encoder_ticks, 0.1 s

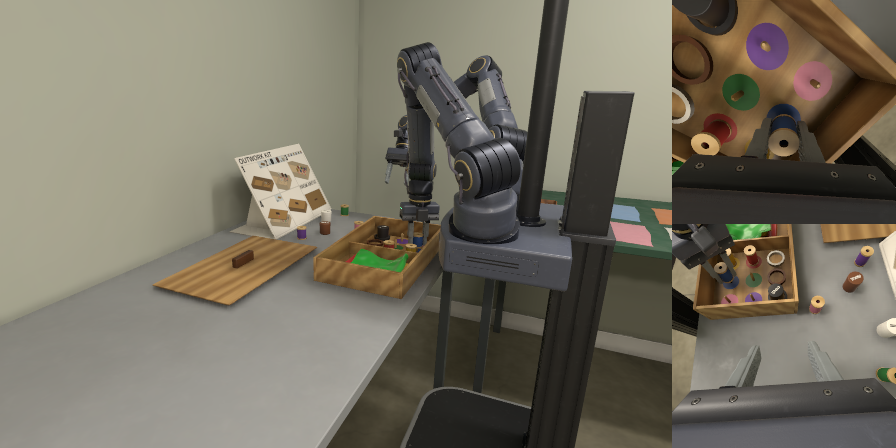R joints 54 35 31 94 -4 62 -115, 427 -322 170, 0 59 -81, 100 0 0, 60. L joints -47 63 2 113 -40 23 26, 276 -79 40, 0 0 -100, -87 -49 0, 32. Torso joints 580. Base. Camera -59 1230 510, 40 -86 -30, -91 -42 1
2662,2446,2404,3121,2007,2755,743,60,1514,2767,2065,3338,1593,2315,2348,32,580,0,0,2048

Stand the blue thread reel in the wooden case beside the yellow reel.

2662,2446,2404,3121,2007,2754,743,60,1511,2778,2059,3335,1590,2305,2352,26,580,0,0,2048
